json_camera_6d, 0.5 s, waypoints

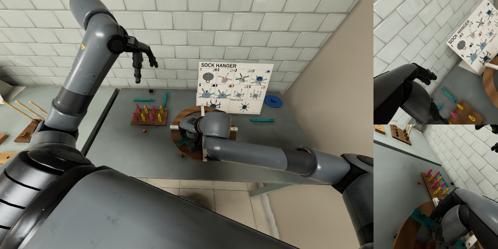R 0 52 555, -3 56 83, -66 -63 41, 11, tips 16 31 124, 25 59 125, 6 60 124, -13 42 56. L -162 -212 504, 0 58 82, -36 76 -54, 96, tips 17 13 122, 29 -106 123, 6 -107 125, -13 -40 67. Base. Camera 1445, 0 -58 -81
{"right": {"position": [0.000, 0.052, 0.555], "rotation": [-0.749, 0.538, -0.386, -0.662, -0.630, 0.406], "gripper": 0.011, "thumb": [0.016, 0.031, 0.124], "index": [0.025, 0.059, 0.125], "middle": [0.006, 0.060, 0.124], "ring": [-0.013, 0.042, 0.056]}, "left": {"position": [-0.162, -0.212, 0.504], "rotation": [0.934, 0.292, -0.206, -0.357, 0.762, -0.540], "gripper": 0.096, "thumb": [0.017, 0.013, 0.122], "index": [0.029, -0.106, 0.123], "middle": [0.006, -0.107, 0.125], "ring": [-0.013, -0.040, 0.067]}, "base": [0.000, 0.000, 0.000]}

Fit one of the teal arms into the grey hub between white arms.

{"right": {"position": [-0.002, 0.059, 0.563], "rotation": [-0.745, 0.538, -0.394, -0.666, -0.628, 0.401], "gripper": 0.000, "thumb": [0.018, 0.043, 0.121], "index": [0.024, 0.052, 0.123], "middle": [0.006, 0.055, 0.122], "ring": [-0.013, 0.042, 0.056]}, "left": {"position": [-0.161, -0.212, 0.504], "rotation": [0.934, 0.292, -0.207, -0.357, 0.762, -0.540], "gripper": 0.096, "thumb": [0.017, 0.013, 0.122], "index": [0.029, -0.106, 0.124], "middle": [0.006, -0.107, 0.125], "ring": [-0.013, -0.040, 0.067]}, "base": [0.000, 0.000, 0.000]}
